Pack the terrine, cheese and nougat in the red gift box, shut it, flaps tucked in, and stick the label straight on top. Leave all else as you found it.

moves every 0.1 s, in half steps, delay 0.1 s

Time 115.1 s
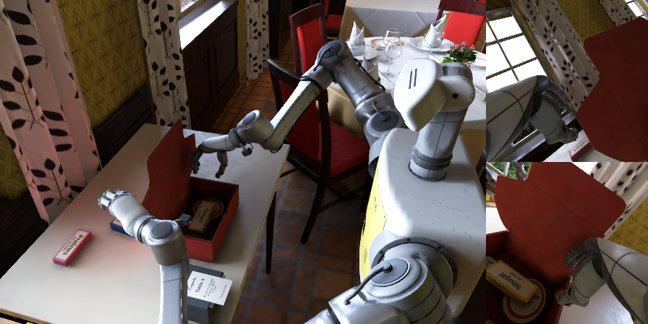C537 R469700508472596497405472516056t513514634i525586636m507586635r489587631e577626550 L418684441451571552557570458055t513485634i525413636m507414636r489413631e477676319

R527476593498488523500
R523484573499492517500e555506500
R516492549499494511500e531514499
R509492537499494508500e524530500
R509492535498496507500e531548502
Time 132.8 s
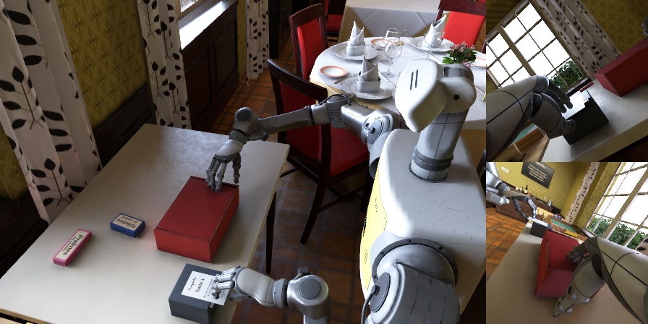C537 R484718512493592460438465430100t509493634i525609636m507610636r489609631e584669546 L486719405439577519573564478023t515469634i525429635m506430635r489429632e527720306

Le497498503
Rm500498500 L503498497
hold
hold
Lr500502500
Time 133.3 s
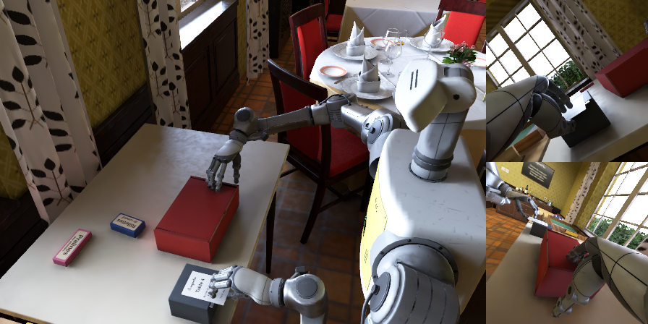C537 R484718512493592460438465430100t509493634i525609636m507610635r489609631e584669546 L485719405439577518573564478023t515469634i525429635m506430635r489429632e526720306

Lt500497500i500504500m500503500r500505500
Lm500504500r500506500
Lt501497500i500505500m500504500r500506500
Lt500497500i500505500m500504500r500506499
Rm499497500 Li500505500m500504500r500506499
Lt500497500i500505500m500504500r500506500
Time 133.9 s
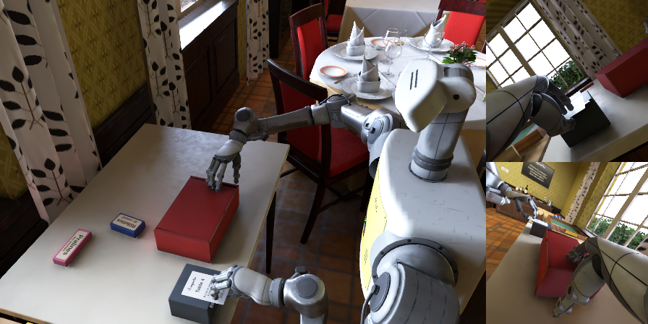C537 R484718512493592460438465430100t509493634i525609636m507610635r489609631e584669546 L485719405439577518573564478014t516465634i525436635m506435635r489438631e526720306

Lt500497500i500505500m500504500
Rm500497500 Lt501497500m500504500r500504500
Lt501496500i500500499m500499500
Lt500499500i500502499m500501499r500501500
Lt501494499i499505499m500502499r500502499
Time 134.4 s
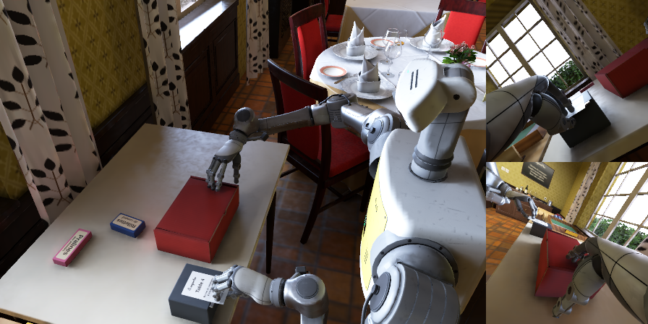C537 R484718512493592460438465430100t509493634i525609636m506610635r489609631e584669546 L485718405438577518573564478010t516465635i525439635m506437635r489443632e526720306

Rm500498501 Lt501494498i499505499
Lt501493498i499505499m500502500
Lt501493498
Lt500494499m500502499
Lt500495499
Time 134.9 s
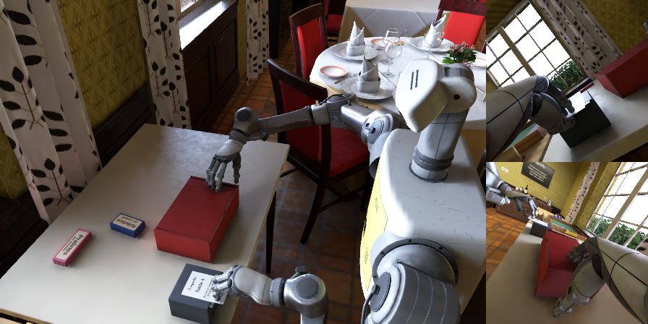C537 R484718512493592460438465430100t509493634i525609636m506610635r489609631e584669546 L485718405438576519573564478007t516463634i525441636m506438635r489443632e526720306

Rr500499500 Lt500495499
R500486497t501504500i500497500m500495500r500496500 L506488498t500495498
R499466496t501507500i500493500m500492500r500493500 L512470495t500495498r500501500
R490454498506494500500t502509500i500491500m500491500r500490500 L519454497t500497499i499505498m500502500r500501500
R479454497513488500500t502510500i500490500m500490500r500489500 L518446500t500497500i500502499m500501500e489506530
